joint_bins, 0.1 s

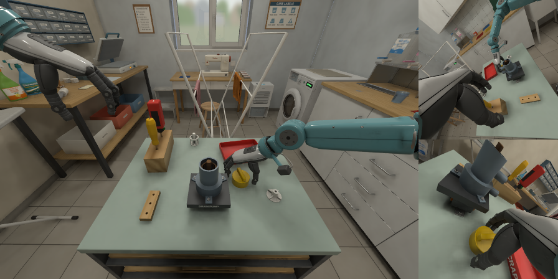R joints 118 39 -119 98 111 -34 -17, 546 -109 881, 0 0 -100, 42 91 0, 74, tips 15 2 124, 24 91 126, 6 91 126. L joints 97 43 -29 90 98 -112 -13, 491 253 1152, 0 0 -100, -42 91 0, 64, tips 15 -7 125, 24 -86 126, 6 -86 125. Torso joints 213. Base. Head 0 35. Camera 197 0 1284, 82 0 -57, 0 -100 0

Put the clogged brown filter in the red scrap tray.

132 129 131 129 130 123 129 197 128 128 128 128 128 128 128 128 128 128 128 128 128 128 128 128 170 128 128 128 128 128 128 128 128 128 128 128 128 128 128 128
